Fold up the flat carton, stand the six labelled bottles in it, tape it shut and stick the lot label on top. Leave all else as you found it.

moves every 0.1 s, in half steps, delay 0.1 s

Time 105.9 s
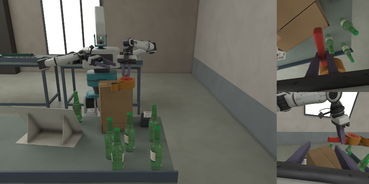C520 R455590645591524466465500406088e321591658 L481605600494590457599500486022e528560689

B480500507
B482500507
hold
L499500494
hold
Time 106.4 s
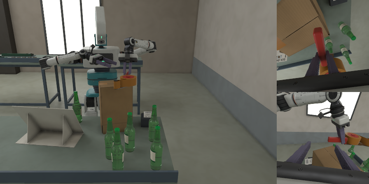C520 R456589654591524467466499406088e322591664 L482604609495590456599500488022e528560698

hold
hold
hold
L500498498
hold
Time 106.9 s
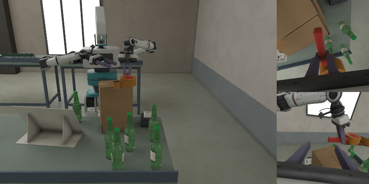C520 R456590653591524467466500406088e322591664 L482605608495590457599500488022e528560697

hold
R511508480501512502500 L492488500496490509500
R524518452501524502500 L482478496495476521500
R538530427500536502500 L479462487492460533500
R543538414500546500500 L470446478488448542500
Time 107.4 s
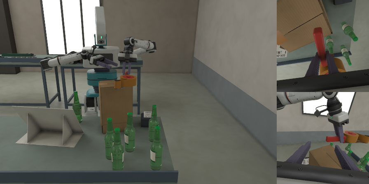C520 R458592648588526460458500409088e327592661 L480603607492589455600507497022e528560698

R537532424499542498500e592528477 L456434477485444546500e493480504
R525522446497530497500e566518489 L443426482484444548500e484472500
R509510471499516498500 L427418489484446548500e479468501
L417418495486448550500e473466500
R498498500500502500500 L411420501486448552500e469462501
